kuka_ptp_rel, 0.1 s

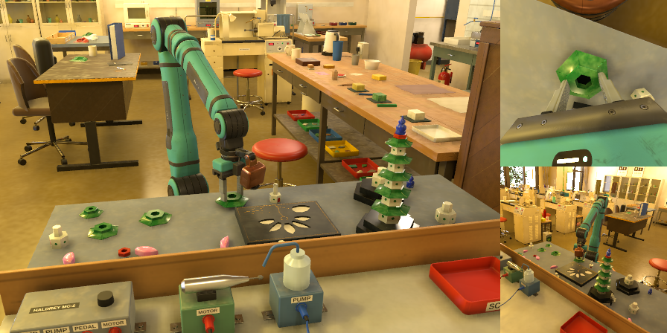R joints -26 -16 133 0 63 -12, 416 174 32, 0 0 -100, -63 78 0, 53. Camera 1660 185 619, -93 3 -37, 4 100 0

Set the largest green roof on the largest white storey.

PTP_REL {A1 -1.52, A2 -0.15, A3 -2.05, A4 0.00, A5 2.21, A6 1.51}
GRIP(42.8)
